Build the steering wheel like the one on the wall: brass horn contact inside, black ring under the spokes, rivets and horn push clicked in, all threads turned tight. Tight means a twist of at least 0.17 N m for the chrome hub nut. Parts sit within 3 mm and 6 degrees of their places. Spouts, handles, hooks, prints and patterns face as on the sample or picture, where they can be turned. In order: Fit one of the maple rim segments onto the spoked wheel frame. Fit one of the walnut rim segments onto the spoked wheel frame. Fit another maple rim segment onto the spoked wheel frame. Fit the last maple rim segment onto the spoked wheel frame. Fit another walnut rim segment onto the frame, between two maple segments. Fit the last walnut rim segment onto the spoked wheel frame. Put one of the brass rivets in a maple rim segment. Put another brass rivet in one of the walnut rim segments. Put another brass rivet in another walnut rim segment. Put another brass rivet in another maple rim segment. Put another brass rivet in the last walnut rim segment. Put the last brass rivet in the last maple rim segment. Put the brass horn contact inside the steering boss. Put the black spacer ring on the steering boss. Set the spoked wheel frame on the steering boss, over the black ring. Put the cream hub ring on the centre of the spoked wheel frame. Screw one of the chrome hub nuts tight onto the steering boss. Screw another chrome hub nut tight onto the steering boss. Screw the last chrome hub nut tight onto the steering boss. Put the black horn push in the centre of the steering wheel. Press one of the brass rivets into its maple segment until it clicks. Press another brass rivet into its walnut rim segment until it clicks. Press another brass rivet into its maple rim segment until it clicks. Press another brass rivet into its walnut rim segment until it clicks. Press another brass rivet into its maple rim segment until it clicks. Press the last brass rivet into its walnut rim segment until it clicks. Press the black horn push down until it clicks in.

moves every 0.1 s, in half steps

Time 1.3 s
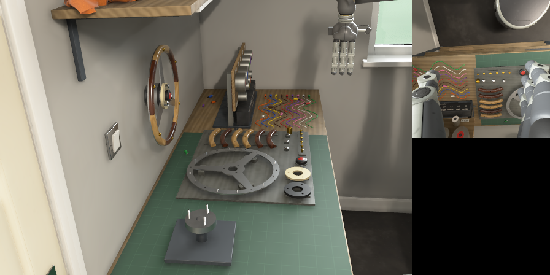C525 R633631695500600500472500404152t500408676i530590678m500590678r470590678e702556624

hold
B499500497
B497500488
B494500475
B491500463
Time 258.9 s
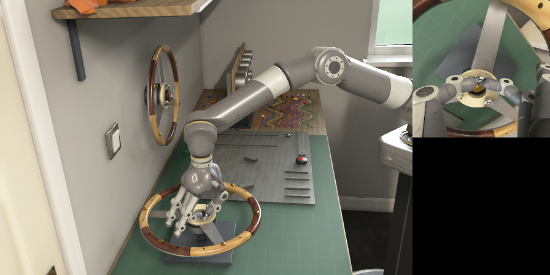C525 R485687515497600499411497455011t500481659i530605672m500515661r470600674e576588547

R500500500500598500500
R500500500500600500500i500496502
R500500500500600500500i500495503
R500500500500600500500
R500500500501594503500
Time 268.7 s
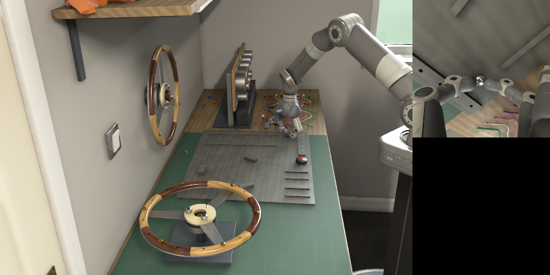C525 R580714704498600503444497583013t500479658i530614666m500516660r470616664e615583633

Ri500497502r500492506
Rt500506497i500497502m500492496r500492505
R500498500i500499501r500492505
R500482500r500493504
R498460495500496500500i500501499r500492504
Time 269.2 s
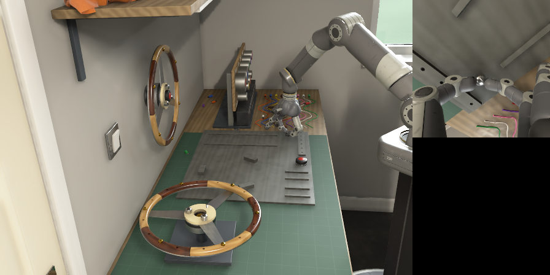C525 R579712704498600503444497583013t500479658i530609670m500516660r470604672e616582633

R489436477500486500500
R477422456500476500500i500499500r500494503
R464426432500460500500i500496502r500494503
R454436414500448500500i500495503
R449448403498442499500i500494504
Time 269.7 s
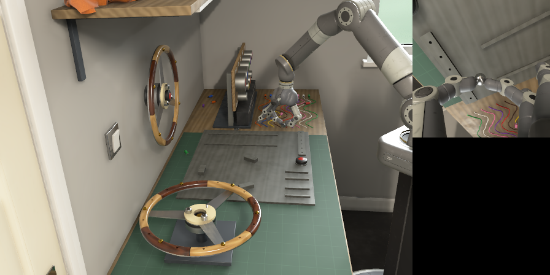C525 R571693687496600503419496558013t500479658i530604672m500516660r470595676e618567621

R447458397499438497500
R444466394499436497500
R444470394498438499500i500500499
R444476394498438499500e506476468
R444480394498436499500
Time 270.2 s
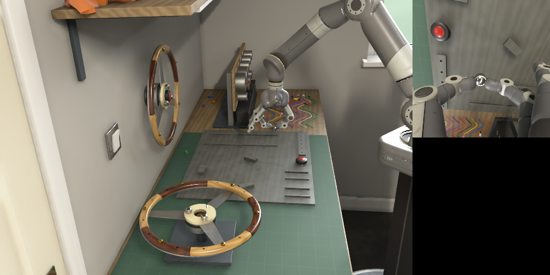C525 R555685657497600501400497501013t500479658i530601673m500516660r470595676e620557608

R442482393500436500500i500496502
R440482392500436500500i500494503
R443486391498436499500
R444488394498436499500
R442488393500436500500
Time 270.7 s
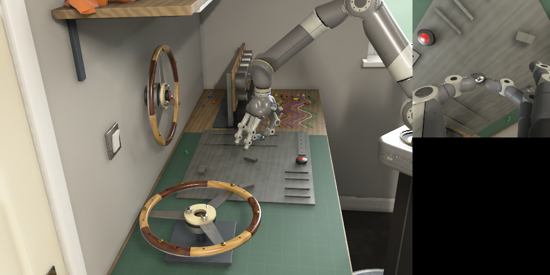C525 R539681627498600499419497442013t500479658i530596676m500516660r470595676e617554600

R443490391500436500500
R443492391497436501500
R442492393497436501500
R442494393500436500500
R441494390500436500500e461522488
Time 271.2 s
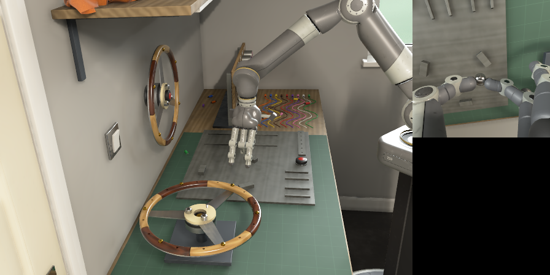C525 R523678597499600498469497405013t500479658i530596676m500516660r470595676e609557594

R441496390500436500500
R444496394499436502500
R443498391499434502500
R443498391500436500500
R441498390500436500500
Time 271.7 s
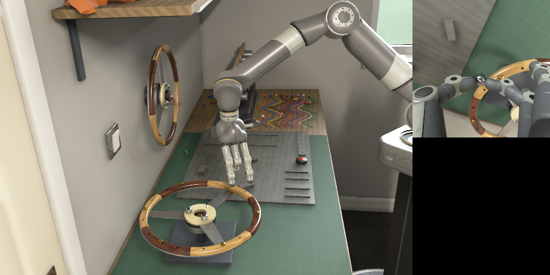C525 R507677566501600497531497405013t500479658i530596676m500516660r470595676e596565588

R441498390499436502500
R443500391499436502500
R444502394500436500500
R445506396500438500500
R450512405499444502500
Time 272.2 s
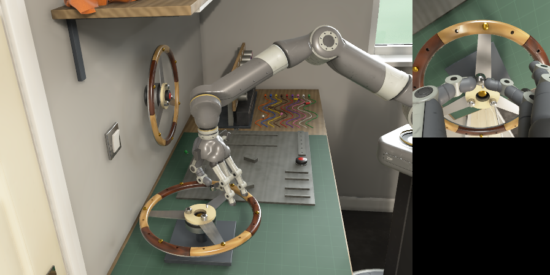C525 R491678537503600498580497440013t500479658i530596676m500516660r470595676e580580574

R465520433499460502500
R480526462501476503500
R492518485
R497504496499498502500
hold
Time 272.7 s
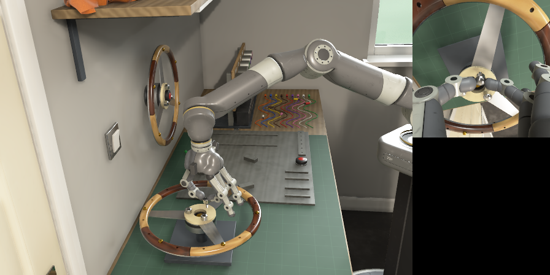C525 R488682529502600499589497454013t500479658i530596676m500516660r470595676e574589567

hold
R500508500
R500514500
R502514501
R502510501
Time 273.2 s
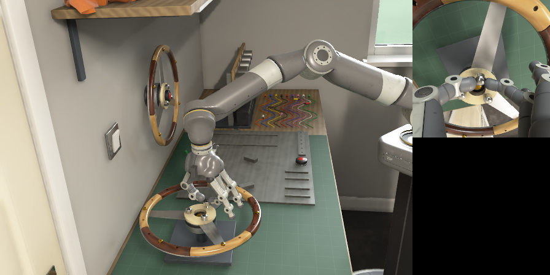C525 R488685529502600499589497454013t500479658i530596676m500516660r470595676e574589567

R500510500
R500510500
R500506500
hold
hold
R500500500500526500500
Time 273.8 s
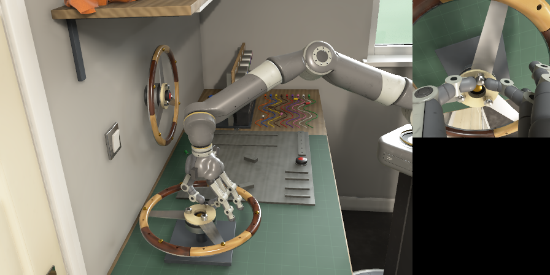C525 R488686529502600499589497454013t500479658i530596676m500516660r470595676e573590567

R500500500500558500500
R500502500500582500500e507484477
R500502500500598500500e513474453
R500500500500602500500
R500500500500598500500
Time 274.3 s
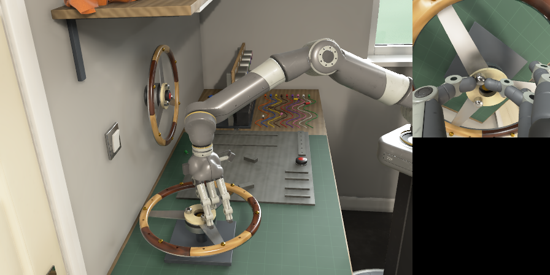C525 R487686529501600497530497405013t500479658i530596676m500516660r470595676e576586560

R500500500500596500500
R500500500500598500500
R500500500500598500500
R500500500500600500500
R500500500499602502500
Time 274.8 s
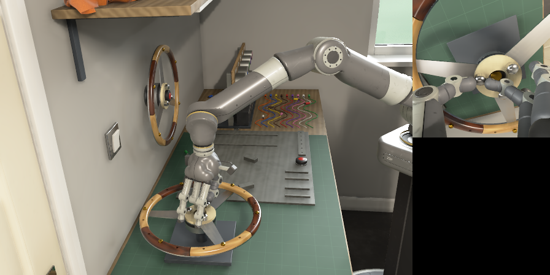C525 R487686529498600498440497420013t500479658i530596676m500516660r470595676e578583554

R500500500499600502500
R500500500500600500500
R500500500500602500500
R500500500500602500500
R500500500500604500500
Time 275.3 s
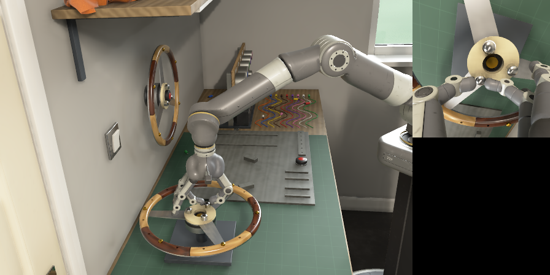C525 R487686530497600500400497506013t500479658i530596676m500516660r470595676e580582546

R500500500500606500500
R500500500500606500500
R500500500500606500500
R500500500502606501500
R500500500502606501500
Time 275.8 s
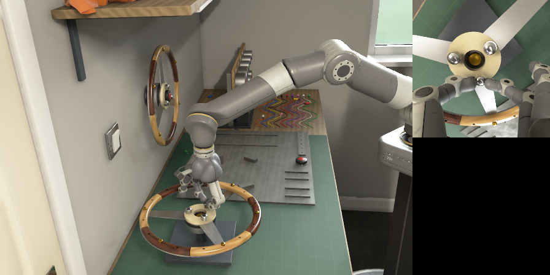C525 R487686530498600503454497588013t500480658i530596676m500516660r470595676e581584537

R502500501500606500500
R502500501500606500500
R502500501500606500500
R503500499500606500500
R501500498502606501500
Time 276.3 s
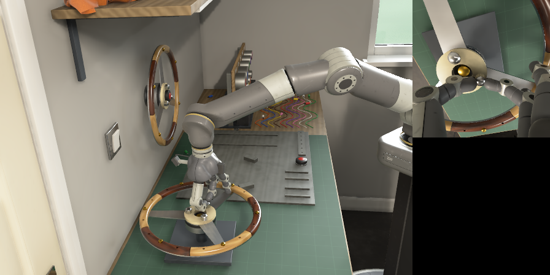C525 R487686530501600502552497585012t500480658i530596676m500515660r470595676e581588530

R501500498502606501500
R501500498499604502500
R501500498499604502500
R501500498500606500500
R500500500500590500500
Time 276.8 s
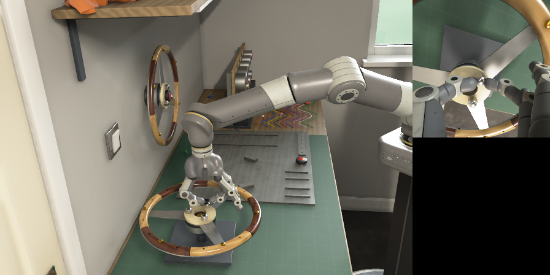C525 R488687530502600500600498500012t500480658i530596676m500515660r470595676e581593524

R500500500500548500500
hold
hold
R500500500500490500500t500504498i500499500
R500500500500484500500t500502499m500497498
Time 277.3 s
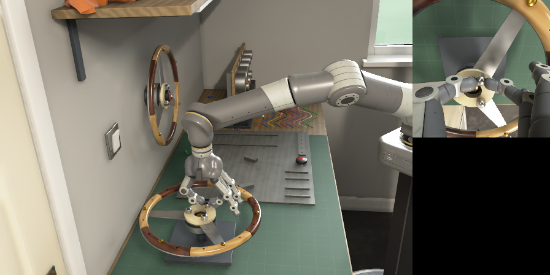C525 R488687530503600500598497481012t500480658i530595676m500515660r470595676e581593523

R500500500500480500500t500499500i500501500m500501500
R500500500500474500500t500498500i500501500m500502500
R500500500500442500500t500496500m500504500
R499498502500408500500t500498500i500506497m500504500r500507497
R499498502500394500500i500516491r500517491
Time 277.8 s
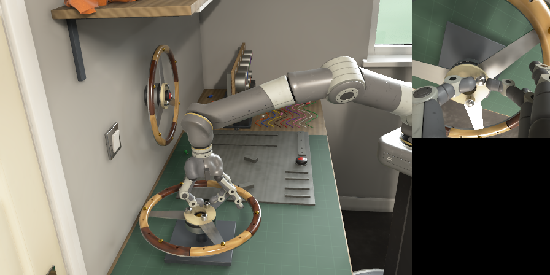C525 R487686530502600501596498529018t500478658i530597676m500519660r470596676e581591525

R500500500500392500500i500520487r500520488
R500500500500392500500i500519487r500519486
R500498500500392500500i500514490r500513490
R499498502500392500500i500509493r500509493
R500500500500394500500r500506496
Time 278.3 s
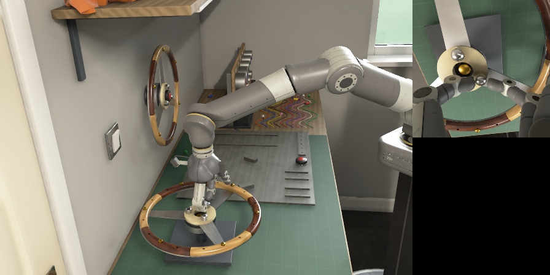C525 R487686530500600503523497597019t500478658i530623659m500520660r470622659e581587532

R500502500501394498500
R499498502500392500500i500502498
R500498500500392500500i500503497
R500498500500392500500r500502498
R498500499500394500500
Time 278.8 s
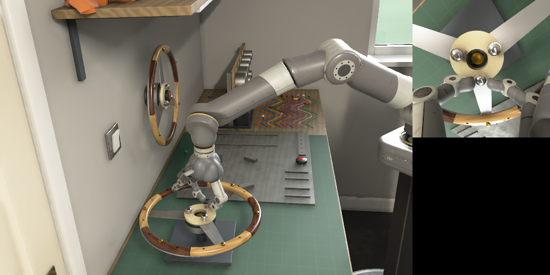C525 R487686530497600502427497568019t500478658i530622659m500520660r470623659e581583539

R500500500500398500500e495490538
R501500498500398500500
R500498500500398500500
R501500498501398498500
R501500498501398498500
